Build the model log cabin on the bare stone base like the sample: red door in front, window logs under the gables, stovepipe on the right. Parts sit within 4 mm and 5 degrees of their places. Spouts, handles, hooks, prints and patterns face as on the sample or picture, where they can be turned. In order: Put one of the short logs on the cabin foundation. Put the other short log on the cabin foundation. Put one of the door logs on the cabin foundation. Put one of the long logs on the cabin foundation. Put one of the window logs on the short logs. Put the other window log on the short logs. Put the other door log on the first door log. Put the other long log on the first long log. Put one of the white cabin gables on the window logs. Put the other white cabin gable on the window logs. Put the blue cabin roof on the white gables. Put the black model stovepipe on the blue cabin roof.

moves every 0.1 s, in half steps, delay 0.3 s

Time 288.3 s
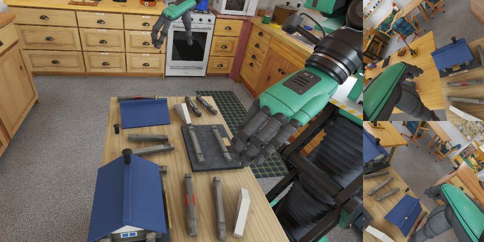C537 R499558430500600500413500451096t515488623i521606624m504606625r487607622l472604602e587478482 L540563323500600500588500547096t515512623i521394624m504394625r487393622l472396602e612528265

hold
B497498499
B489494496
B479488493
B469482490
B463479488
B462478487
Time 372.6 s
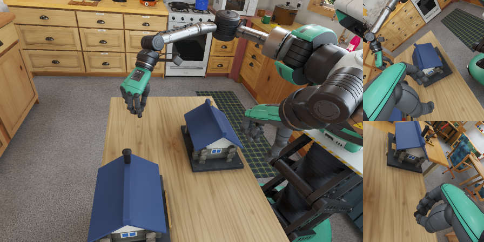C537 R479605402499600500463499407005t516534624i524556626m506553625r490540558l479541553e548551481 L551582341500600500526500404046t515484625i524423626m507422626r490459566l479461560e619567275

R594446502500484498500
R594446504500484498500e533500535
R594448504500484498500r500501499e532500531
R594448504500484498500e532504527
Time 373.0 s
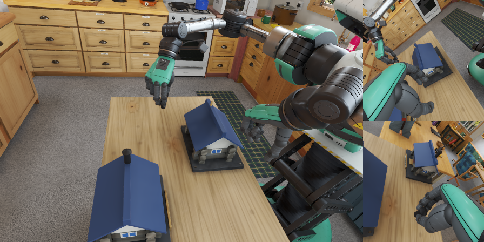C537 R501592403499600500474499403005t516534624i524556626m506553625r490541557l478542551e557552491 L551582341500600500526500404046t515484625i524423626m507422626r490459566l479461560e619567275

R592454504500484498500e528508522
R590462501500486498500
R580482501500488498500
R566504501500488498500
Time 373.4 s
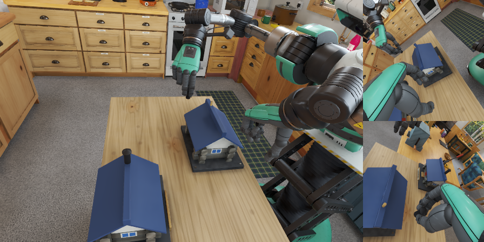C537 R518583403499600500484499401005t516534624i524555626m506553625r490542556l478542551e564553497 L551583341500600500526500404046t515484625i524423626m507422626r490459566l479461560e619567275

R546518502
R528522502500496498500
R512516501
hold
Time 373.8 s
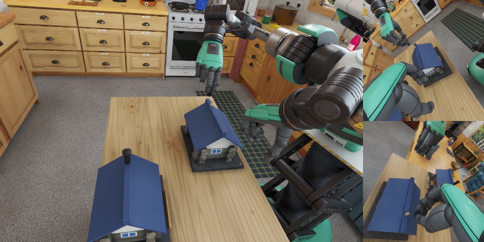C537 R532583404499600500491499400005t516534624i524555626m506553625r490542556l478542551e569555500 L551582341500600500526500404046t515484625i524423626m507422626r490459566l479461560e619567275

hold
hold
R500502500494498501500
R500506500488498505500
R500508500
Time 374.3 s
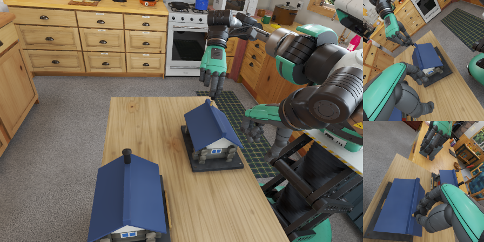C537 R533585404500600500492500400005t516534624i524555626m506553625r490542556l478542551e570556501 L551582341500600500526500404046t515484625i524423626m507422626r490459566l479461560e619567275

R500506500
R500506498
R500508498
R500506500
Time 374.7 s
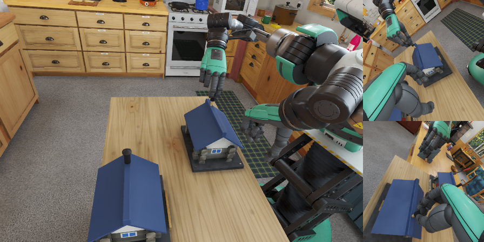C537 R533587404497600494493494400005t516534624i524555626m506553625r490542556l478542551e572558503 L551582341500600500526500404046t515484625i524423626m507422626r490459566l479461560e619567275

hold
hold
hold
R500506500500500502500
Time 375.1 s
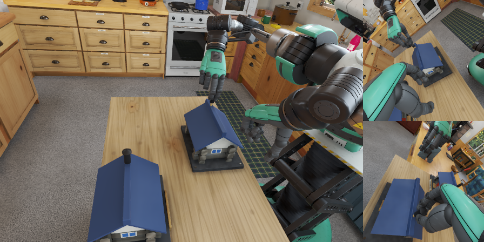C537 R533588403497600494493494400005t516534624i524555626m506553625r490542556l478542551e572558503 L551582341500600500526500404046t515484625i524423626m507422626r490459566l479461560e619567275

R500514500t499513496i498492497r500501499
R500516500
R502512500
R502506500
hold
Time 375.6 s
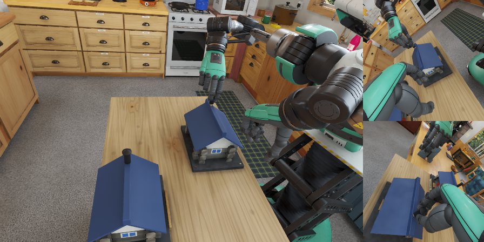C537 R533590403497600494493494400005t515534624i523555626m506553625r490543556l478542551e573558503 L551582341500600500526500404046t515484625i524423626m507422626r490459566l479461560e619567275

hold
Rt500507498i499496498m500497498
Rt501500500i500499500m500499500
Rt500499500i500501500m500501500
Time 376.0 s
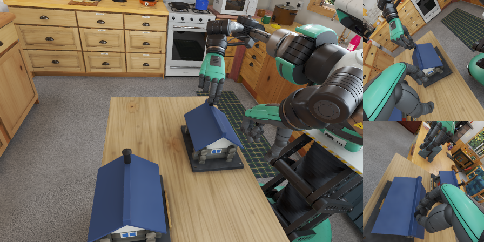C537 R533591403497600494493494400005t515534624i523555625m506554625r490543556l478542551e573558503 L551582341500600500526500404046t515484625i524423626m507422626r490459566l479461560e619567275

Rt500499500i500502500m500502500
Rt499498500i500502500m500503500
Rt500498500i500503500m500503500
Rt500492500i500510500m500513500r500499504l501498502
Rt500487500i500515500m500516500l501498503
Rt500490500i500512500r500498507l500498506
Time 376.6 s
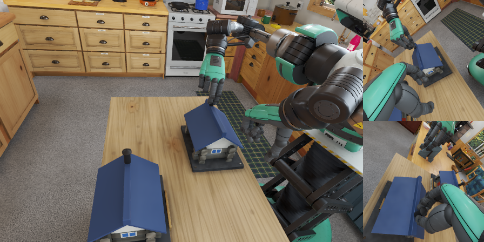C537 R533591403497600494493494400010t515531624i523558626m506556626r490543556l478542551e573558503 L551582341500600500526500404046t515484625i524423626m507422626r490459566l479461560e619567275

Rt500496500l500499505
Rr500500503
Rr500500502
R500492500r500500502l500500502
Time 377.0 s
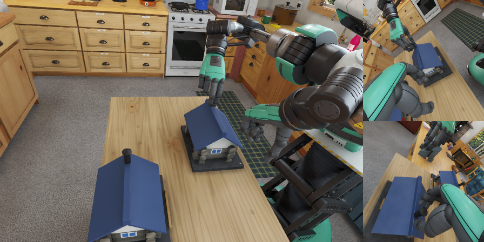C537 R533591403497600494493494400036t515520624i523572626m506572626r490541561l478539556e573558503 L551582341500600500526500404046t515484625i524423626m507422626r490459566l479461560e619567275

R500480500
R500464500r500500502
R500448500r500499501
R495436510l501500500
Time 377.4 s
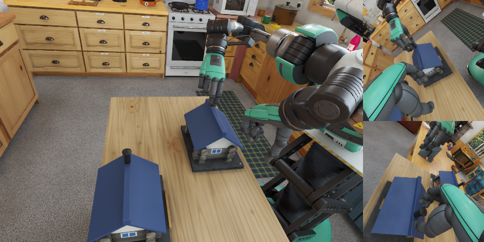C537 R533588403497600494493494400036t515521624i523572626m506572626r490541565l478539559e573558503 L551582341500600500526500404046t515484625i524423626m507422626r490459566l479461560e619567275

R488428525
R480436545
R473458558
R473476560
